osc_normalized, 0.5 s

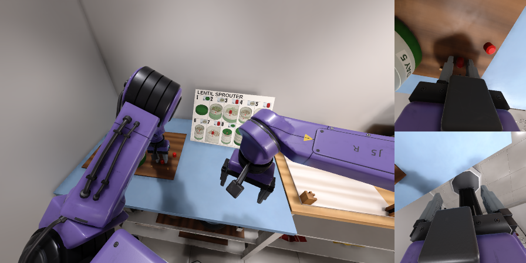R 358 23 239, 0 0 -100, 0 -100 0, 94. L 440 412 34, 0 0 -100, 40 -92 0, 33. Base. Camera 124 40 631, 66 35 -67, 47 -88 0

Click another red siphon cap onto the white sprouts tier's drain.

[0.000, 0.000, 0.000, 0.000, 0.000, 0.000, -1.00, 0.000, 0.000, 0.000, 0.000, 0.000, 0.000, 1.00, 0.000, 0.000, 0.000]
